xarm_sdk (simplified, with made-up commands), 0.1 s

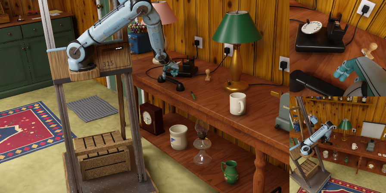R 118 472 826, -30 -9 -95, -27 96 0, 55, tips 15 11 125, 24 81 126, 6 81 125, -10 41 66, -21 39 59. Camera 2133 -206 1576, -90 23 -38, 28 96 -8
arm.set_servo_cartesian([118.0, 472.1, 825.7, 180.0, -18.4, -164.3])
arm.set_gripper_position(485)
arm.move_thumb(15.3, 11.1, 124.6)
arm.move_index(23.6, 80.7, 125.5)
arm.move_middle(6.2, 81.0, 125.4)
arm.move_ring(-10.1, 40.6, 66.4)
arm.move_little(-21.3, 38.7, 59.3)

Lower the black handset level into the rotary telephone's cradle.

arm.set_servo_cartesian([116.3, 474.8, 804.5, 180.0, -18.4, -164.3])
arm.set_gripper_position(413)
arm.move_thumb(15.3, 14.3, 124.6)
arm.move_index(23.6, 75.7, 125.5)
arm.move_middle(6.1, 76.0, 125.4)
arm.move_ring(-10.2, 40.7, 66.5)
arm.move_little(-21.0, 38.6, 59.3)
